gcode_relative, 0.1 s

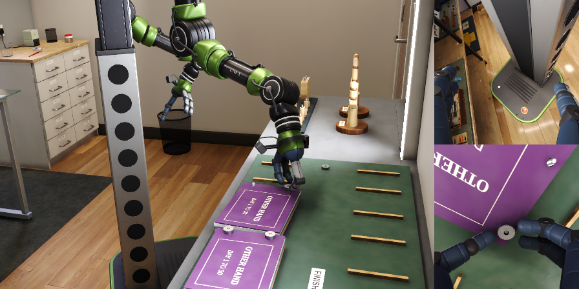R 252 -604 56, -1 2 -100, -3 100 2, 27, tips 0 -23 130, 12 22 130, -12 22 131. L 79 134 35, -36 -61 -70, -58 74 -35, 126, tips 0 75 145, 12 -74 147, -12 -74 147. Base. Camera -147 -1640 612, 20 91 -37, 97 -23 -4

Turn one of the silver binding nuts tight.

T1 G91 G1 X-0.1 Y-0.3 Z0.6 A-0.3 B-0.2 C2.2 S27.3
